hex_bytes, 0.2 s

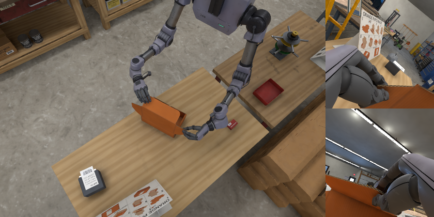R -27 1121 590, 43 46 -78, -5 -85 -52, 0, tips 15 42 124, 21 55 125, 5 54 126, -11 51 121, -29 49 110. L 189 1185 424, -93 29 24, 26 0 97, 0, tips 15 -37 125, 21 -52 126, 5 -53 126, -11 -53 123, -29 -53 110. Base. Camera 2190, 4 90 43, 100 -5 0

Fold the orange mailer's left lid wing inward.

800800800800800800FFF80080080080080080080080080080080080080080080080C8BC8148F28467BAFFF82570B7947F28817CF8008417E18018357F680380F800800800800
